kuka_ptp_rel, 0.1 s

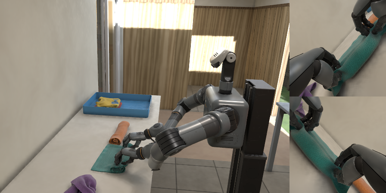R joints 31 55 -71 114 -23 -58 87, 559 -103 831, 47 -4 -88, 86 21 46, 4, tips 18 43 119, 25 62 123, 6 65 124, -14 62 121. L joints 74 56 -115 112 -20 -56 118, 565 68 832, 47 -3 -88, -83 33 -45, 3, tips 18 -44 118, 25 -63 123, 6 -64 123, -14 -63 121. Torso joints 628. Base. Camera 332 1263 1605, 9 -95 -30, -99 -11 3

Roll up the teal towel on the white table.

R: PTP_REL {A1 -0.86, A2 -0.32, A3 0.05, A4 -0.98, A5 -3.50, A6 0.46, A7 1.95}
R: GRIP(0.0)
R: SET_thumb({thumb_x -0.1, thumb_y 1.7, thumb_z -0.7})
R: SET_index({index_x 0.0, index_y -1.3, index_z 0.2})
R: SET_middle({middle_x 0.0, middle_y -1.6, middle_z 0.2})
R: SET_ring({ring_x 0.3, ring_y -1.2, ring_z 0.1})
L: PTP_REL {A1 0.01, A2 -0.84, A3 -1.03, A4 -0.66, A5 -2.17, A6 -1.83, A7 1.51}
L: GRIP(0.0)
L: SET_index({index_x 0.0, index_y 1.2, index_z -0.9})
